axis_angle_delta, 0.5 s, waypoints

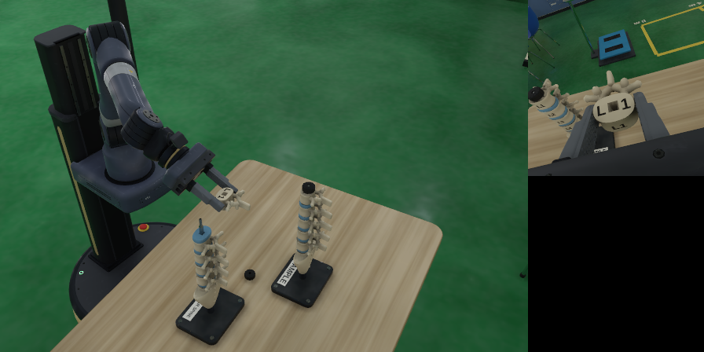R 676 -191 374, 86 15 -48, 17 -99 -1, 43. Base. Camera 1244 -767 1089, -49 60 -63, 78 62 0

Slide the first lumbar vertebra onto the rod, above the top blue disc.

position: -1.6 -7.6 -1.5; rotation: -0.09 0.87 -0.49 4.0; gripper: 3.7
